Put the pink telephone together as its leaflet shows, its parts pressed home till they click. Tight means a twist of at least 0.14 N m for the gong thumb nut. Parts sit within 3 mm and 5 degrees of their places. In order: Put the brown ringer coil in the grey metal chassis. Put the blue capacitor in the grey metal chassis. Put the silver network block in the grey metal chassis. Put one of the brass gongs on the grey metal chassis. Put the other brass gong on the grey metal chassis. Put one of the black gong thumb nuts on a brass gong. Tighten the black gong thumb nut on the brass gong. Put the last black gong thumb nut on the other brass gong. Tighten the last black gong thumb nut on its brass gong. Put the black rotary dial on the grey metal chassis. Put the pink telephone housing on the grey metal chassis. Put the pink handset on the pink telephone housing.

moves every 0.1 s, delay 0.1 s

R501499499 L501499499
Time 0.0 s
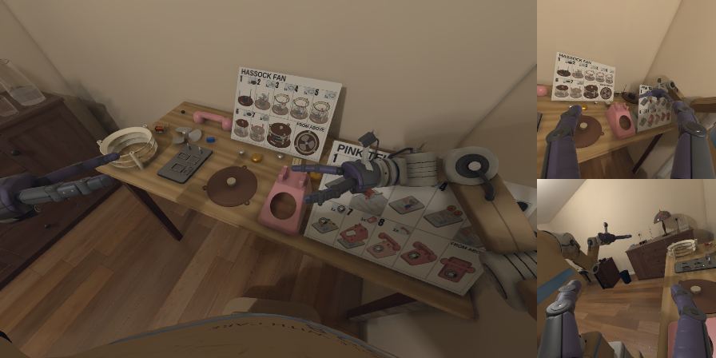C550 R517575313400507493497543590126t500426646i500574647e606584269 L432556305582507556554461426126t500575646i500426647e379588225

R501496499 L501496499
R500490499e499491501 L500490498e499490500
R500482498e498483500 L500481498e499481498
R501475498e498477500 L501475498e498475499
R501470498e498476502 L501470499e496474502
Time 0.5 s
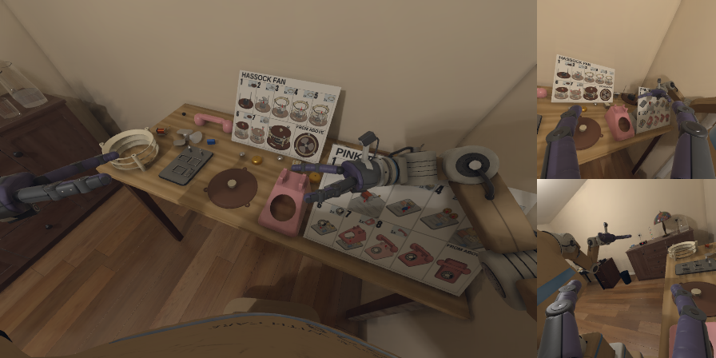C550 R517575314400507493497543590126t500426646i500574647e605585269 L432556305582507556554460426126t500575646i500426647e379589225

R501472499e498476502 L501472499e496475502
R500475499e499477501 L501475499e498476501
R501478499e499478500 L501478499e500478499
R501477498e499477500 L501477498e500477500
R501479499e499478500 L500478498e500478499
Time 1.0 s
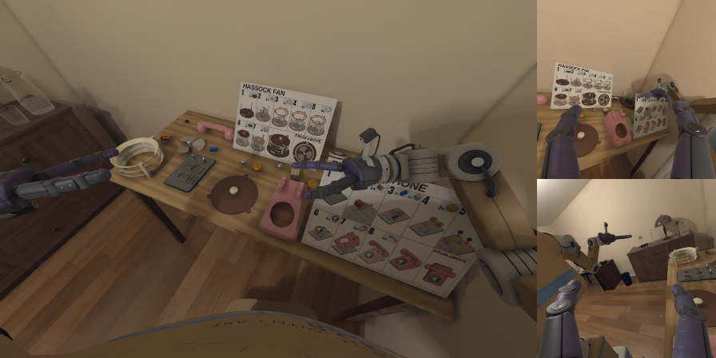C550 R517573314400507493497543590126t500426646i500574647e605585270 L432555306583507556554460426126t500575646i500426647e378588226

R501484499e499480499 L501483499e502480497
R501491499e499488499 L501491499e502488498
hold
hold
R500498499
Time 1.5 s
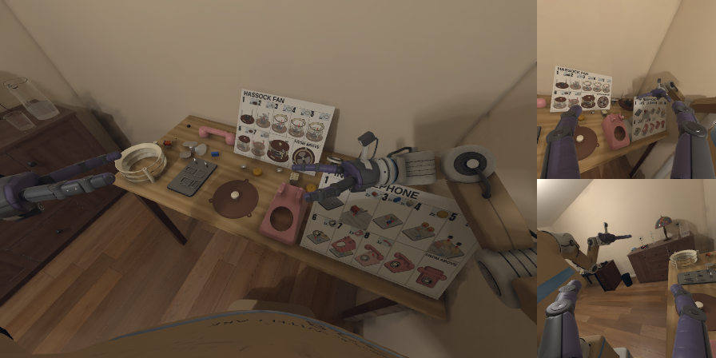C550 R517575315400507493497543590126t500426646i500574647e604584270 L432557306583507556554460426126t500575646i500426647e379587225

hold
hold
R500498498502499500500
R498495496506498499500
R493492493512496499500
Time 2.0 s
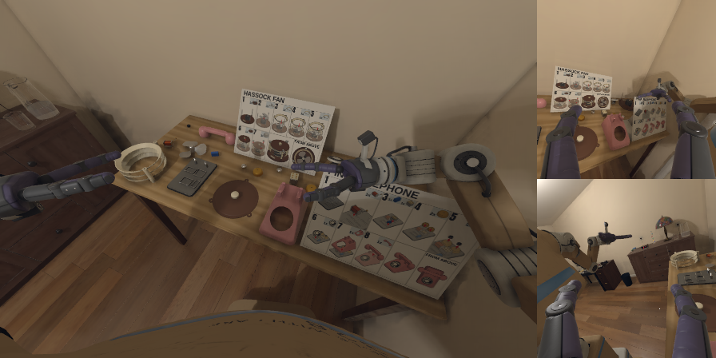C550 R517575315401507492496542591126t500426646i500574647e604584270 L432556306583507556554460426126t500575646i500426647e378587225

R489488490519493498500
R486485488526489497500
R484484484533486496500e498475522
R483485481538484496500e499471523
R483485477544480496500e497466525
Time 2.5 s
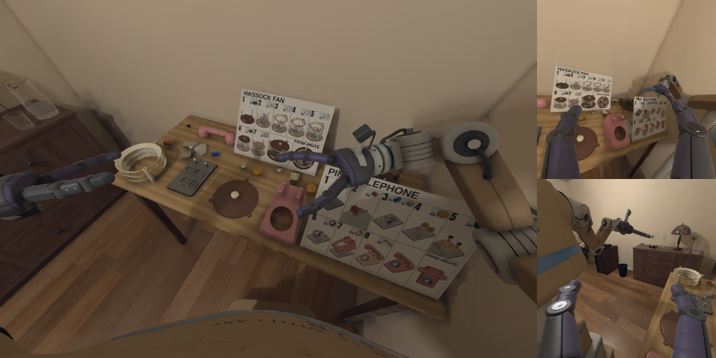C550 R510569308404518481481500598126t500426646i500574647e603577277 L432557306582507556554460426126t500575646i500426647e378587225

R485488474548476496500e495461526
R488492473551472495500e493455525
R492497473554468495500e493449523
R498501474556464494500e492444520
R506506477554461493500e493441515
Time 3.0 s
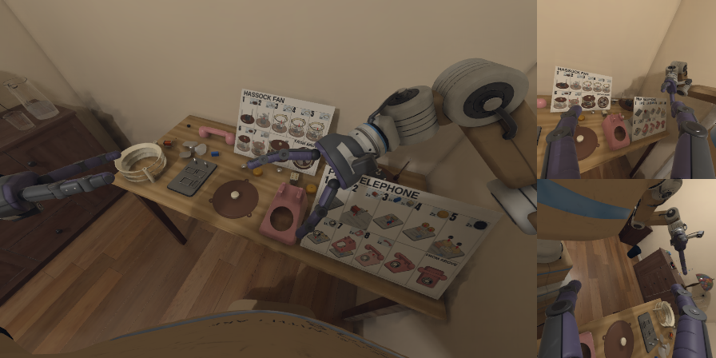C550 R504567295420551468440433544126t500426646i500574647e601556289 L432556306583507556554460426126t500575646i500426647e379587225

R514510482553457491500e492438510
R522512488550454489500e491434503
R529512495547452486500e490435498
R537510501542451483500e489437492
R544507506537451480500e489437485
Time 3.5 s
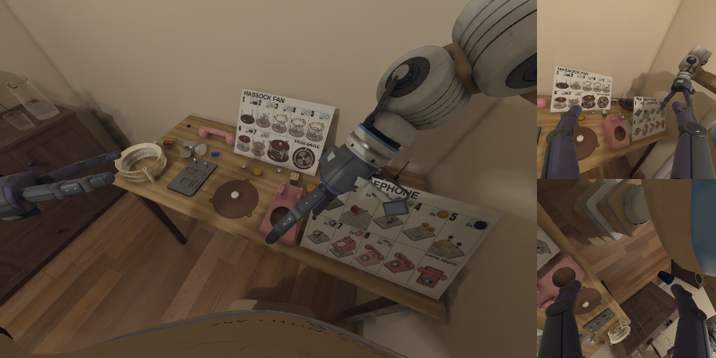C550 R515574290457588482441457431126t500426646i500574647e597525293 L432556306583507556554460426126t500575646i500426647e379587225

R548502510531453477500e489439480
R552496513526455475500e488443475
R554490514521459474500e489449472
R555486513517463473500e489454469
R553482512513467473500e489459468
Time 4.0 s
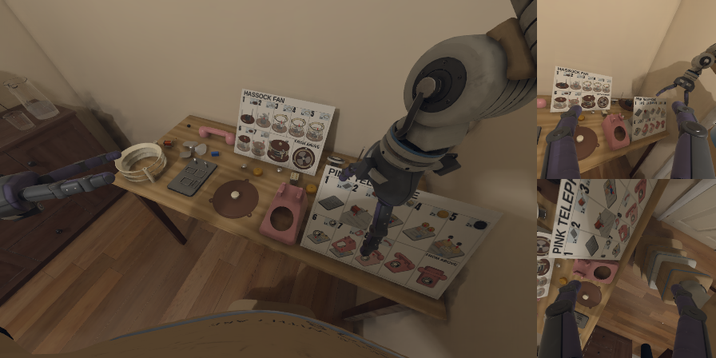C550 R542574297501599512509512401126t500426646i500574647e593496282 L432557306583507556554460426126t500575646i500426647e379587225

R549480509508472474500e489466469
R545478506505477476500e490471471
R540479503503481479500e491477473
R533481501502485482500e492482477
R527484500501489485500e493486481
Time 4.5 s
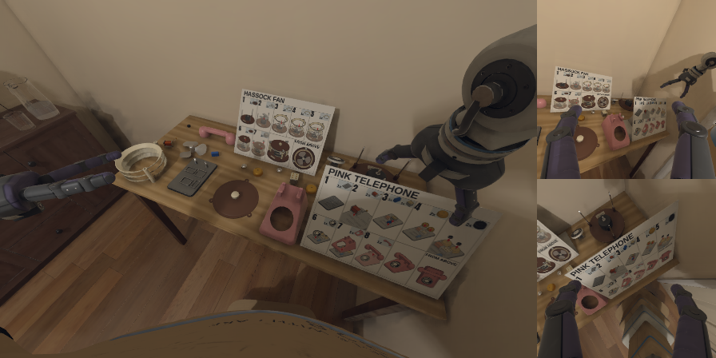C550 R566564302532590530556508417126t500426646i500574647e590479266 L432557306583507556554460426126t500575646i500426647e379587225

R520487499500493489500e494490486
R513491499500496493500e496494491
R506495499500498497500e498497496
hold
hold
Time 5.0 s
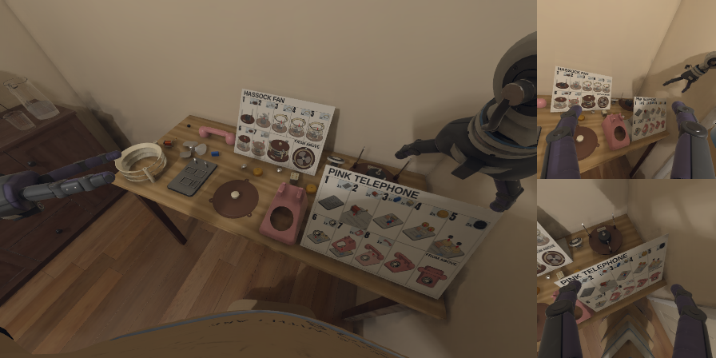C550 R573559302541585534564500423126t500426646i500574647e588474259 L432556306583507556554460426126t500575646i500426647e378587225

hold
hold
R501499498
R502499497
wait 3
B500501499
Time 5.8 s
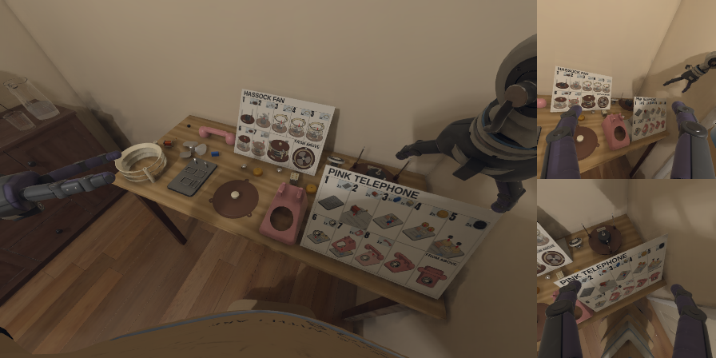C550 R574559302541585534564500423126t500426646i500574647e588474259 L432557306583507556554460426126t500575646i500426647e379587225

B503506496
B507516491
R499498500 B512527484
B517536477
B521545471
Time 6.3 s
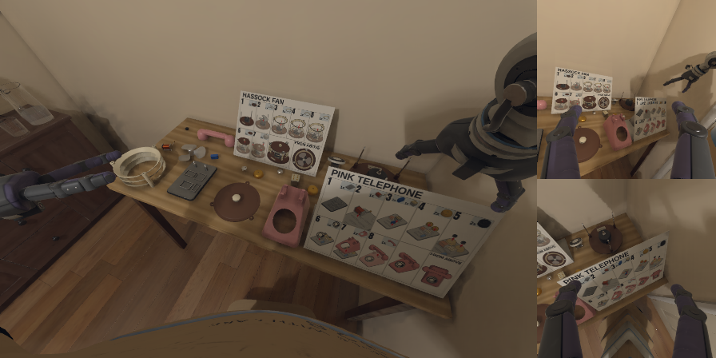C550 R573559302540585534564500423126t500426646i500574647e588474259 L432556307582507556554461426126t500575646i500426647e379587224

B524552467
B528559464
B530562462
B531564460
B529562461
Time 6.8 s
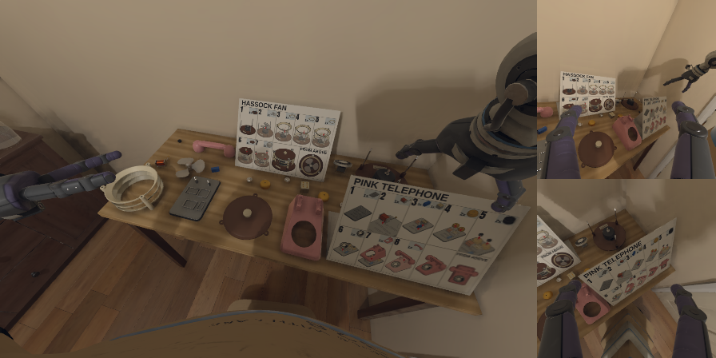C550 R573559302541585534564500423126t500426646i500574647e591474258 L432557307582507556554460426126t500575646i500426647e382587222

B528560463
B526555466
B522547471
B518540475
B513529482
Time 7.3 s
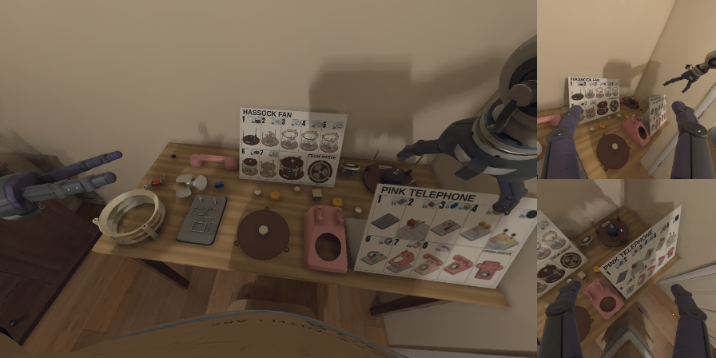C550 R574559302541585534564500423126t500426646i500574647e591474258 L433557306583507556554460426126t500575646i500426647e381587223

B509518489
hold
hold
hold
hold
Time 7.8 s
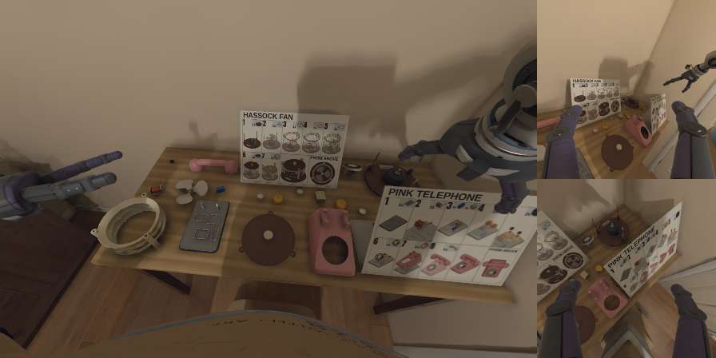C550 R574559301541585534564500423126t500426646i500574647e589474258 L433556306583507556554461426126t500575646i500426647e379587225

hold
hold
hold
hold
hold
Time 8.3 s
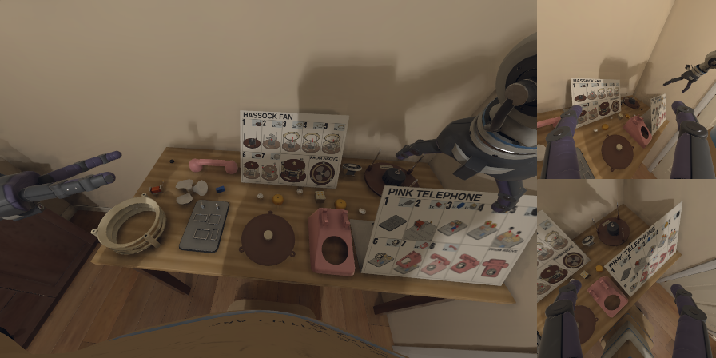C550 R574559302541585534564500423126t500426646i500574647e588474259 L432557306583507556554460426126t500575646i500426647e379587225

L502498499
R500499499 L504498500500501500500
L508497501501503500500
L512496503501505499500
L516495503501506499500e498502519
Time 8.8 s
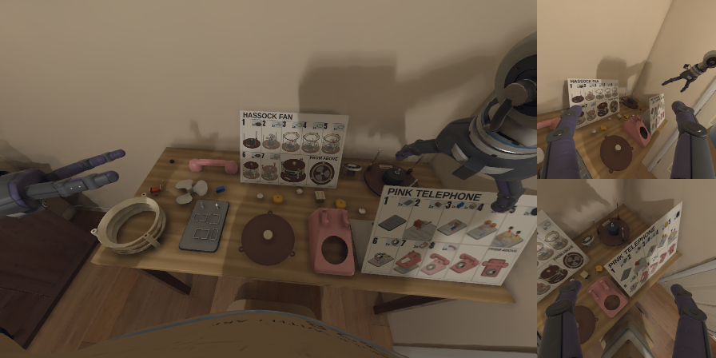C550 R573559302541585534564500423126t500426646i500574647e588474259 L434556307584507554552461424126t500575646i500426647e378587227

L520494504501507500500e498502524
L523494504502508500500e498501527
L525493504502509501500e497498529
L528493503502510502500e496496532
L530494502501511503500e495493534
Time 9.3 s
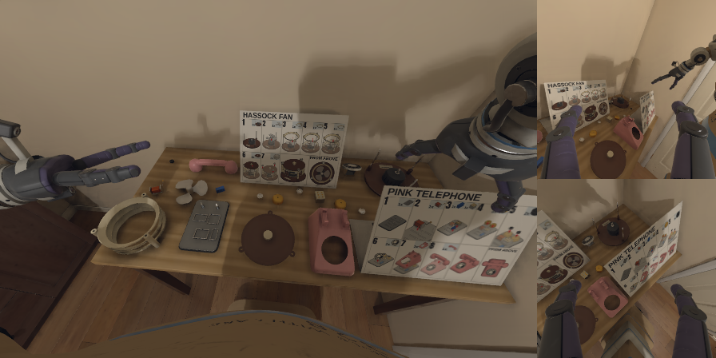C550 R573559302541585534564500423126t500426646i500574647e588474259 L445554309591506541540463416126t500575646i500426647e377588239

L531496501501511504500e495490536
L532497500501511506500e495486537
L531500500502510508500e495482537
L530503499501510510500e495478536
L527507499501509512500e495474535
